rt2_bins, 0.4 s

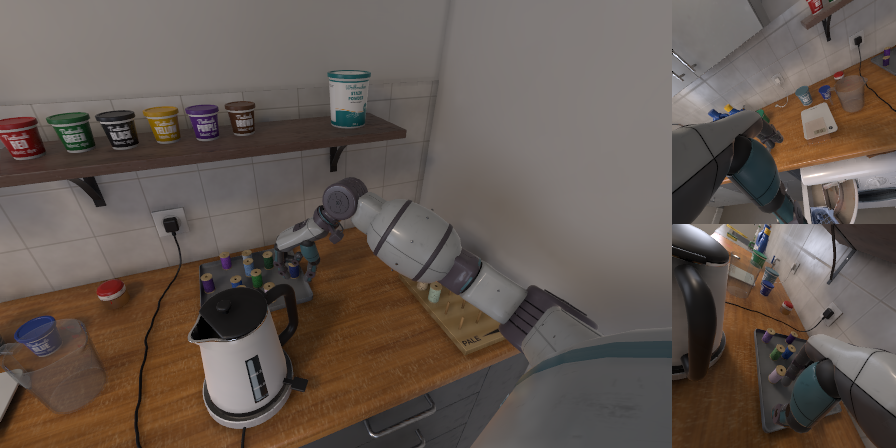R 657 -371 102, 2 1 -100, 77 63 2, 19, tips 21 31 153, 22 86 155, 9 55 93. L 448 455 326, 0 0 -100, -100 0 0, 119, tips 21 14 152, 30 -130 154, 6 -130 154. Base. Head -39 32. Camera 119 -57 631, 66 -54 -52, -64 -77 0

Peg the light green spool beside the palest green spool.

0 176 185 125 127 131 149 215 128 128 128 128 128 128 128 128 128 128 128 128 128 128 128 0 128 128 128 128 128 128 128 128 128 128 128 128 128 128
